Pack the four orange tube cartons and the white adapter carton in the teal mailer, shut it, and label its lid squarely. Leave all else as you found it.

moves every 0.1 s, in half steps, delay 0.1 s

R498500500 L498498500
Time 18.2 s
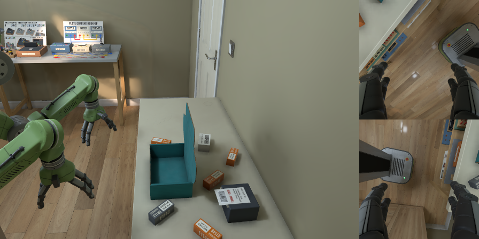C530 R414658397499599513596498526126t518426647i518574647m482574647r482426647e356625349 L410672504507600500435505424126t518574647i518426647m482426647r482574647e355634451

R500500498
R503500496498498498500
R508502491497496495500
R515506486495494491500
R524508480492492488500
R531508475489488484500
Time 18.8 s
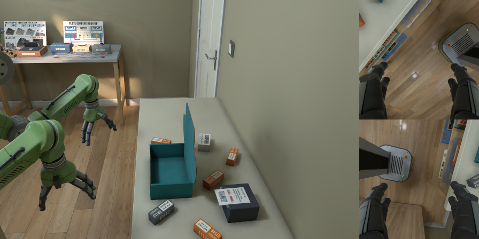C530 R417659395503599510595494530126t518426647i518574647m482574647r482426647e356626349 L410672504507600500435505424126t518574647i518426647m482426647r482574647e355634451

R536510470485486481500
R542510467483484479500e498504498
R549508462479480478500e498502500
R556506459478478476500e498502500
R562504456474474471500e496506497
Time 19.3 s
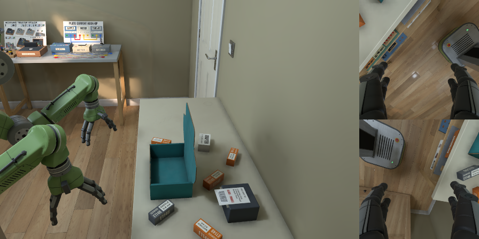C530 R429662386520598497587484546126t518426647i518574647m482574647r482426647e356627349 L410672504507600500435505424126t518574647i518426647m482426647r482574647e355634451

R567498453471472471500
R569492451465470468500 L498500498
R573484452461466467500
R577478454457464466500e494508497
R578472459455462468500
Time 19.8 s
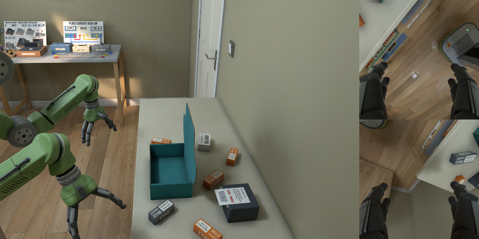C530 R449660374548585479565481573126t518426647i518574647m482574647r482426647e356629348 L410672504507600500435505424126t518574647i518426647m482426647r482574647e355634451

R577464465451460467500
R576456470447458467500
R572448480441458466500
R569442489437456465500
R562440503435454466500
